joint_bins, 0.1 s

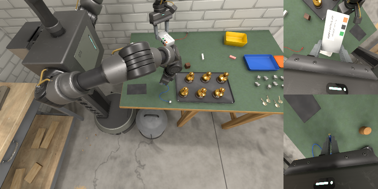R joints 112 -5 -138 79 -38 45 -161, 535 -31 54, -24 8 -97, 32 95 0, 6. L joints 139 24 -124 106 -50 33 -63, 523 145 279, 13 -23 -97, -86 -50 0, 54. Torso joints 726. Base. Camera 474 -464 737, -9 44 -89, 100 5 -7

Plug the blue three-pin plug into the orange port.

136 131 135 132 122 129 143 0 128 128 128 127 128 128 128 93 128 128 128 128
